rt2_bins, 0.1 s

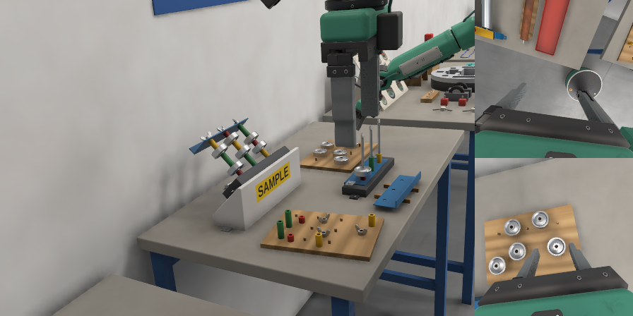R 685 -600 81, 46 -5 -89, -12 -99 -1, 61. L 393 579 453, 0 0 -100, 0 -100 0, 110. Base. Camera 263 1134 611, 43 -84 -32, -90 -43 -10

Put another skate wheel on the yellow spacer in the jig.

0 129 128 129 128 128 128 114 128 128 128 128 128 128 0 128 128 128
